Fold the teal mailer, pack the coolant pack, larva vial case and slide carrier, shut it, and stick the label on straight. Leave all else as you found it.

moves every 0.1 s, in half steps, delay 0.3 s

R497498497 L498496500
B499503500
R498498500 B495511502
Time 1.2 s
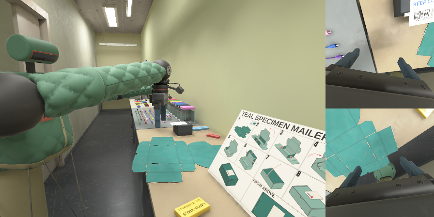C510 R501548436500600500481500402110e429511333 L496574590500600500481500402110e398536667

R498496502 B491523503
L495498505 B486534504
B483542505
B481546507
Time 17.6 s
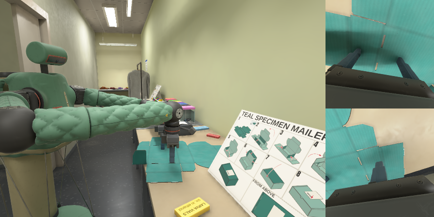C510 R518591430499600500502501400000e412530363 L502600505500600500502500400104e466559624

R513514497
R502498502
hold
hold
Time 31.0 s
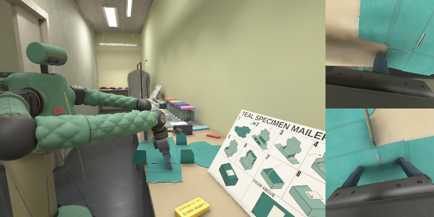C510 R510599448526596500501500400104e407534359 L475599527500600500502500400000e454560650

hold
L500498498
hold
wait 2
L498508498
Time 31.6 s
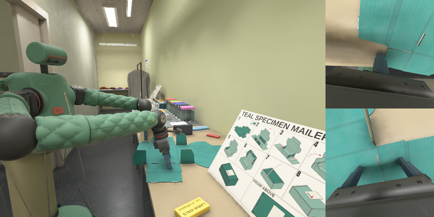C510 R510599448526596500501500400104e407534359 L475599527500600500502500400000e454560650

L499514496
L498512489
L499502485
L499498485
L500490492e506494491
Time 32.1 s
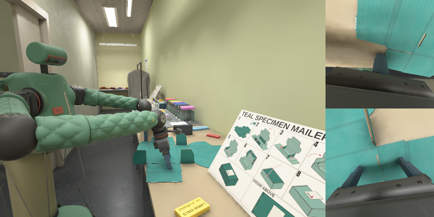C510 R510599448526596500501500400104e407534359 L475601526500600500502500400000e455561649

L500482492e506490493
L500476490
L499470487
L500466484
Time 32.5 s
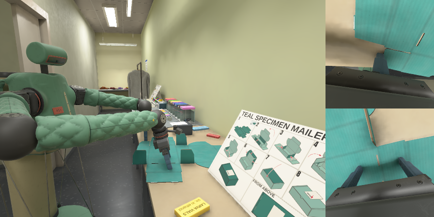C510 R510599448526596500501500400104e407534359 L475599526500600501502501400000e456559648

L500464480
L500464473
L499468467
L500472463
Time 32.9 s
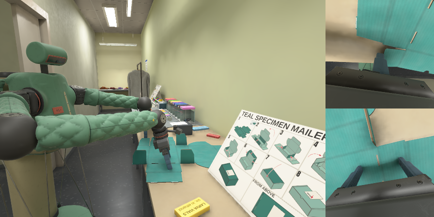C510 R510599448526596500501500400104e407534359 L475593524500600501502501400000e457557646

L500480455
L500486445
L500496434
L499500432e525502436
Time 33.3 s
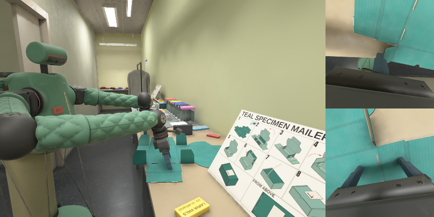C510 R510599448527596500501500400104e407534359 L475586517500600501502501400000e461554639

L499514430e523506435
L500526434
L499542442
L500550455
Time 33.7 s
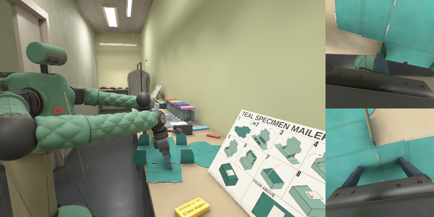C510 R510599448526596500501500400104e407534359 L476587504500600500502500400000e466554626

L500548473
L498536489
L498518498
L500500502
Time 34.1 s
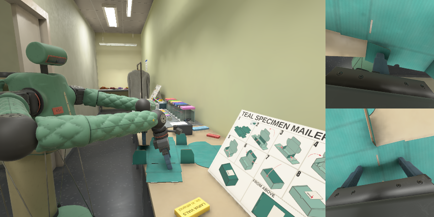C510 R510599448526596500501500400104e407534359 L476597494500600500502500400000e468560618

L499476512
L498448526
L499430543
L496434556e495446548
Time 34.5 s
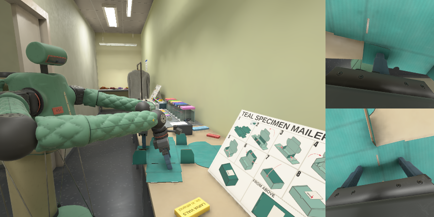C510 R510599448526596500501500400104e407534359 L476597494500600500502500400000e468560618

L481460565e490436565
L464484568e482458570
L448516548500500498500e483498549
L440536519501500494500
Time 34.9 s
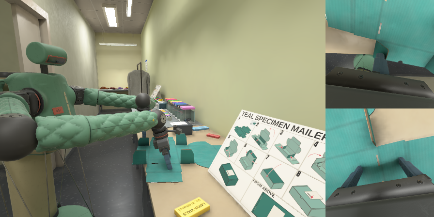C510 R510599448526596500501500400104e407534359 L474585504501600500502500400000e466549628

L448542484501500494500
L463534463501500494500
L481518467
hold
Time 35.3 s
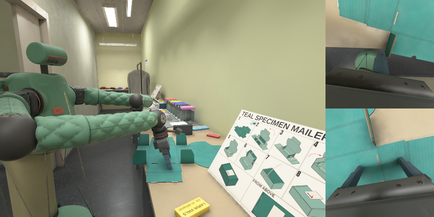C510 R510599448527596500501500400104e407535359 L464591509504600500502500400000e464551633

hold
hold
hold
L510496502
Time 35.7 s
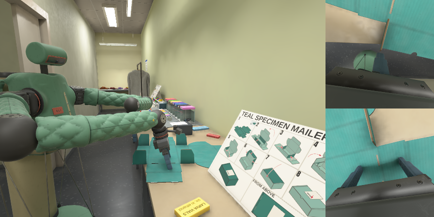C510 R510599448526596500501500400104e407534359 L462593505505600501502501400000e466552629

L520490500498500502500
L524482501499500504500
L524472501499500506500
L529464500499500506500
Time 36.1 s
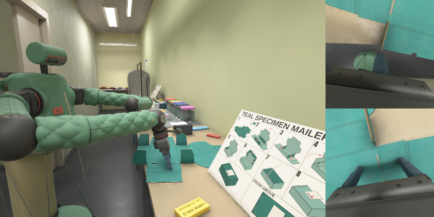C510 R510599448526596500501500400104e407534359 L463592505505600500502500400000e466552629

L539464500501498506500
L551466501500498508500
L559470501500500508500
L567478501498500508500
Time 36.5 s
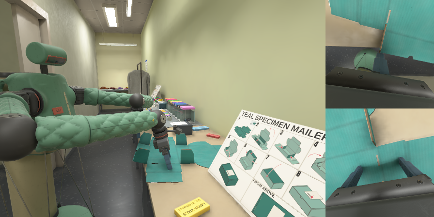C510 R510599448527596500501500400104e407535359 L469586505500600500502500400000e466549629

L569488501498500508500
L567500501501500506500e505496489
R498536502498500500500 L564506500501500506500
R498534502497500485500 L551512499499500504500
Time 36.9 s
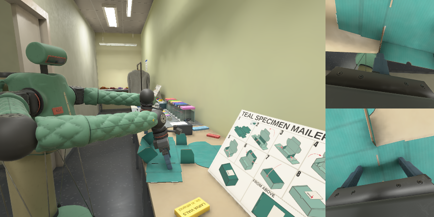C510 R510599448527596500501500400104e407534359 L481581505493600500502500400000e467547628

R498534502498500471500 L543518501499500504500
R498532500499500461500 L526512502
R496532499498500465500 L516500502
R498534502499500479500 L534480504
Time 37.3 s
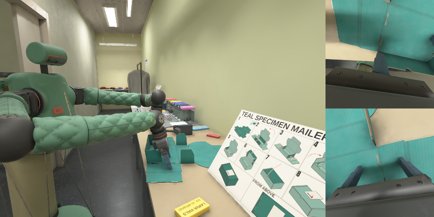C510 R510599448537593501501500400104e404536357 L492583505488599500502500400000e468547625

R498534502 L566462507499500496500
L588468507499500494500
L599484506499500494500e510480472
L602494502499500494500e512482464
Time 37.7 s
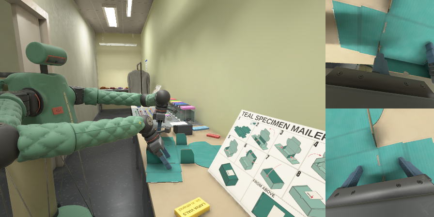C510 R510599448552585501501500400104e399538353 L500580505489599500502500400000e468546624

L602496502500500492500
L604498503
L604502503499500494500
L596514503500500492500
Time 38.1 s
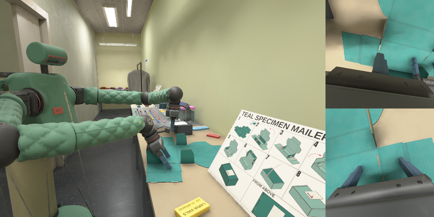C510 R510599448552585501501500400104e399538353 L521578506493600500502500400000e470542618

L581532504500500492500e510502457
L549562503500500492500
L514578503500500492500
L496562501
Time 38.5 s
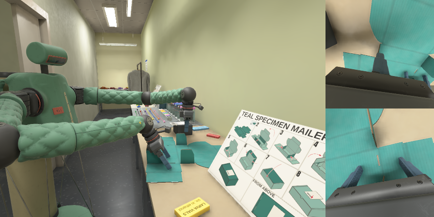C510 R510599448552585501501500400104e399538353 L541582506496600500502500400000e472541610

L496522501
hold
hold
hold
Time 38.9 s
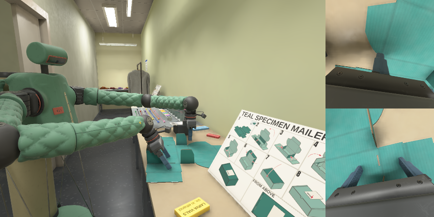C510 R510599448552585501501500400104e399538353 L543593506500600500502500400000e472546611

hold
hold
L499498504
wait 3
L487494503500500498500
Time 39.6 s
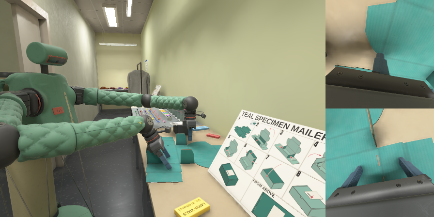C510 R510599448552585501501500400104e399538353 L543593507500600500502500400000e472546611

L477490503501500496500
L473480502500500492500
L475472501501500488500
L467464499500502484500
L457462499500502482500
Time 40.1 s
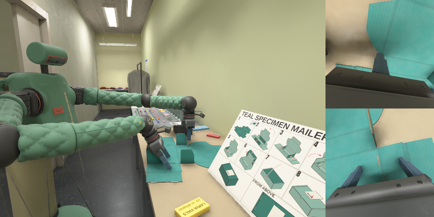C510 R510599448552585501501500400104e399538353 L540592507502600500502500400000e471545614

L447464498500500480500e493484529
L439472497500500480500e494484525
L433480497500500480500
L427492496500500480500
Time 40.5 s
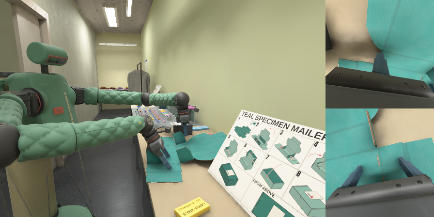C510 R510599448552585501501500400104e399538353 L534584507516599500502500400000e470541620

L431504497500500482500
L435512496500500484500
L444518496501500486500
L451518497501500488500
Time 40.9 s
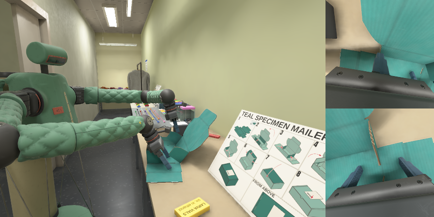C510 R510599448552585501501500400104e399538353 L521580506532595500502500400000e468540627

R498526502498500498500 L471512500500500492500
R498518500
R498508502497500495500
R498502502
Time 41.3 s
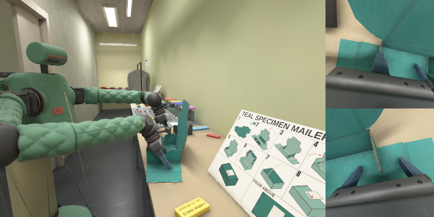C510 R510599448552585501501500400104e399538353 L511583505542591501502500400000e467542629

R498500502
hold
hold
L494504501e501504494
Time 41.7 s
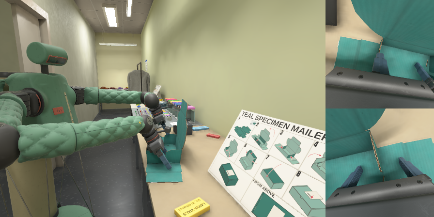C510 R510598448553585500502499400104e399538353 L511583505542591501502500400000e467542629

L492508500e501506494
L489510502e501506496
L489510502
hold
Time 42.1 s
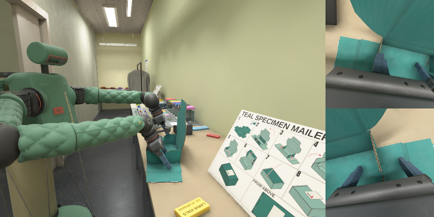C510 R510598448553585500502499400104e399538353 L510583505542591501502500400000e467541629

hold
hold
R500502502501500496460
R500502502501500496460
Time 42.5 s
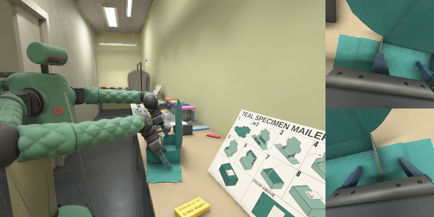C510 R510598448553585500502499400104e399538353 L509584505542591501502500400000e467541629

R500504500499502496460
R500504502498502498460e509502506
R498504502500500498460
R498502502501500496460
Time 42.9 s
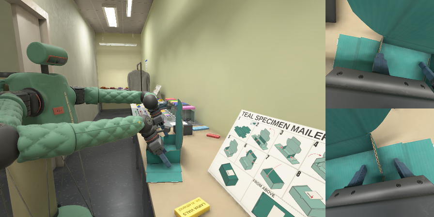C510 R510598448554584500501499400064e399538353 L509584505542591501502500400000e467541629

R498504502501500496466
R500504502
hold
R500508500498500498500
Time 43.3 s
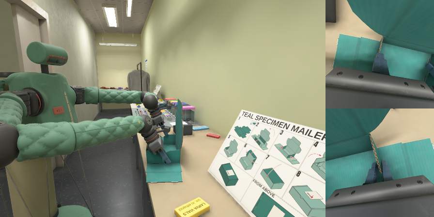C510 R510598448554584500501499400003e399537353 L509584505542591501502500400000e467541629

L493488511
R500510502 L485462529
R500510502 L482452535
L489470522
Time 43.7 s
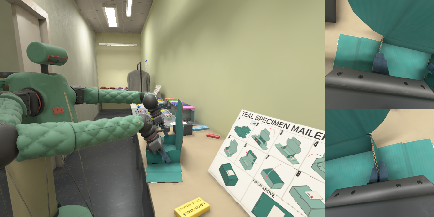C510 R510598448554584501501500400002e399537353 L508584506542591501502500400000e467541630

hold
L500500500
hold
hold
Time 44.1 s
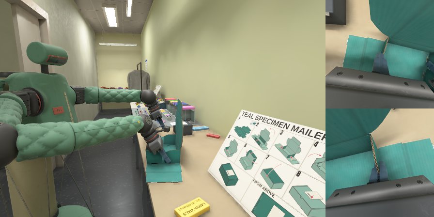C510 R510598448554584500501500400002e398538353 L506578510542591500502500400000e465539634

L496498546499500512540
L494500589501500525540
L495512614500500529540e458512587
L490526608499500531540e457516581
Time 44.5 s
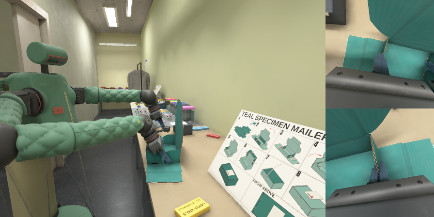C510 R510598448554584501501500400002e399537353 L506578513539592501502500400000e464539636

L487540606499500531500e457520574
L484550599499500531500e459524565
L485554593500500529500
L487556585500500527500
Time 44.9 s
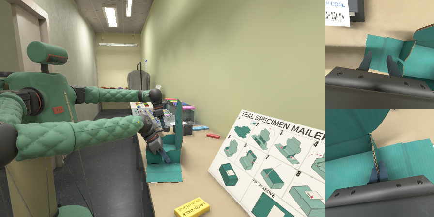C510 R510598448554584501501500400002e398538352 L504583535519598500502500400042e455541654

L489556557500500518500
L494552527500500510500
L497538505
L498524498502500500500
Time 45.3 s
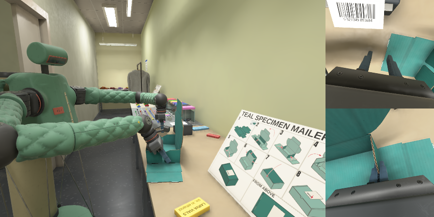C510 R510598449555584501502500400002e398538352 L502595552501600499502499400042e447546666

L499508487
L500502484
L499496485
L498490491
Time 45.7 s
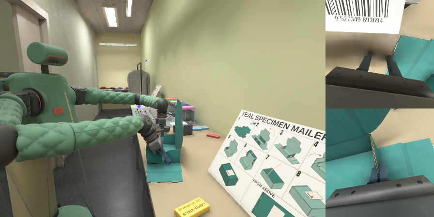C510 R510598449555584501502500400002e398538352 L501601552500600500502500400042e446549665

L498482491
L498476491496500499500
L497472487484500498500
L498472483472500498500
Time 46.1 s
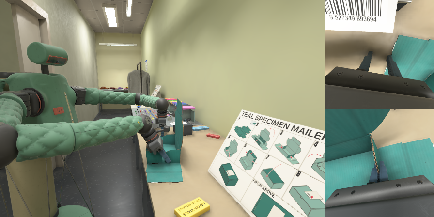C510 R510598449555584501502500400002e398538352 L502600551499600501502501400041e447548664

L498472481463500500500e475512529
L499476475461502500500
L498478471459502499500
L499482469459500499500
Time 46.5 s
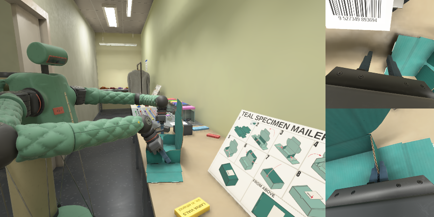C510 R510598448555584501502500400002e398538352 L502595549500599489502488401041e445549667

L497486469461500500500
L497492467466500498500
L497504458478500499500
L499518451
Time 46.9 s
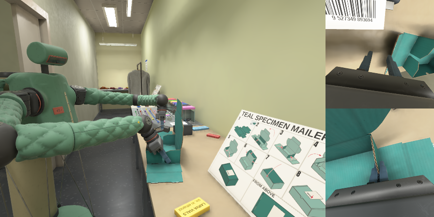C510 R510598448555584500501500400002e398538352 L502591544500591459502459409042e438553675

L498528446
L498518454
L497496460e525506469
L498476465e527494469
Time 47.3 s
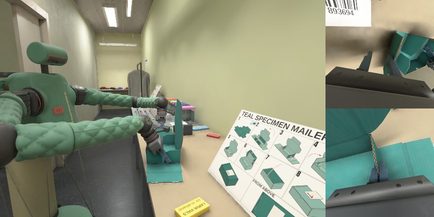C510 R510598448555584501501500400002e398538352 L502594536501587450502450413041e439558672

L499462467
L498462465
L497464458
L498468454
